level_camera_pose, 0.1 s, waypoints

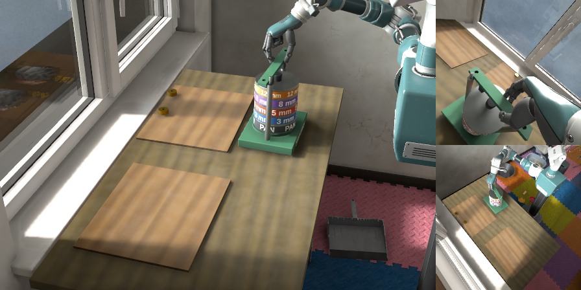R 193 795 1753, -1 99 -14, -100 0 2, 26, tips 16 25 124, 24 69 127, 7 62 126, -10 43 56, -22 42 51. Base. Camera 1052, 0 54 84, 100 0 0
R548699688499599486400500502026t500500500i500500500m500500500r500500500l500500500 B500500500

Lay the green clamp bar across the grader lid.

R549699688500599486400500494011t491522492i498482495m500493497r500499500l501500500 B500499500
